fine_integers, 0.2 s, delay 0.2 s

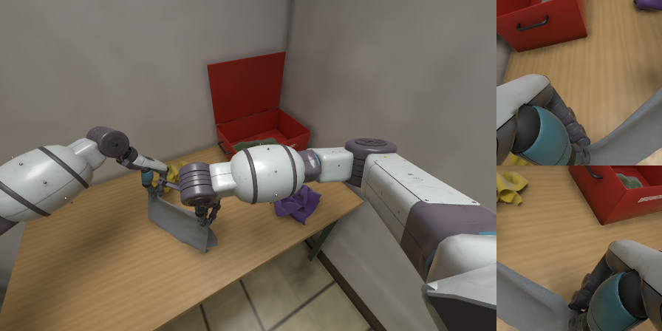R 473 56 956, -21 27 -94, 80 -51 -33, 0, tips 20 44 154, 31 61 155, 5 60 154. L 621 231 957, -30 18 -94, -61 72 34, 0, tips 22 -47 154, 29 -64 155, 7 -60 154. Base. Head -12 45. Camera 115 -17 1546, 69 -15 -71, -21 -98 0
47268,5587,95585,-24675,-13181,900,0,2040,4391,15381,3052,6128,15454,514,6046,15422,62141,23113,95673,10234,-27075,-4145,0,2170,-4743,15398,2904,-6428,15535,656,-6013,15420,0,0,0,-2114,7861

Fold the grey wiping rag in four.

49908,3264,92857,-24320,-12993,994,0,2482,7639,14083,2817,4147,14550,659,5112,14909,64678,20834,92933,10196,-26850,-4717,0,2536,-7962,14053,2864,-4148,14518,668,-5117,14962,12,5,1,-2124,7857
